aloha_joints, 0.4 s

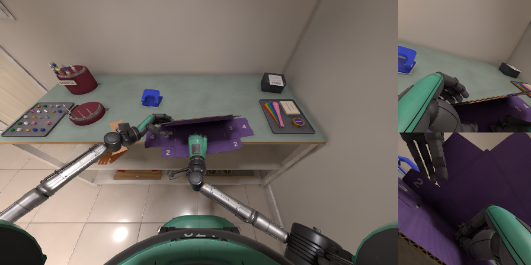R joints 13 13 -58 92 -77 -59 85, 489 13 790, 77 -12 -62, 63 11 76, 0, tips 16 51 120, 25 52 126, 6 51 126, -10 41 63, -22 40 56. L joints 14 51 -31 101 115 -17 -8, 506 128 853, 12 -88 -47, -98 -3 -19, 45, tips 14 -16 124, 21 -76 125, 4 -76 125, -13 -80 122, -27 -82 109. Torso joints 257. Base. Head 0 46. Camera 124 -1 1302, 61 0 -79, 0 -100 0
[0.245, 0.883, -0.548, 1.762, 2.015, -0.297, -0.141, 0.47, 0.014, -0.016, 0.124, 0.021, -0.076, 0.125, 0.004, -0.076, 0.125, -0.013, -0.080, 0.122, -0.027, -0.082, 0.109, 0.233, 0.219, -1.016, 1.612, -1.352, -1.023, 1.476, 0.00, 0.016, 0.051, 0.120, 0.025, 0.052, 0.126, 0.006, 0.051, 0.126, -0.010, 0.041, 0.063, -0.022, 0.040, 0.056, 0.257, 0.000, 0.000, 0.000, 0.001, 0.802]

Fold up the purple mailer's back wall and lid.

[0.150, 0.829, -0.459, 1.760, 2.035, -0.356, -0.318, 0.48, 0.015, -0.016, 0.124, 0.021, -0.077, 0.125, 0.004, -0.077, 0.125, -0.012, -0.073, 0.121, -0.027, -0.079, 0.109, 0.235, 0.216, -1.015, 1.595, -1.333, -1.013, 1.468, 0.00, 0.016, 0.047, 0.122, 0.022, 0.043, 0.124, 0.006, 0.045, 0.123, -0.010, 0.041, 0.062, -0.021, 0.040, 0.056, 0.256, 0.000, 0.000, 0.000, 0.001, 0.801]
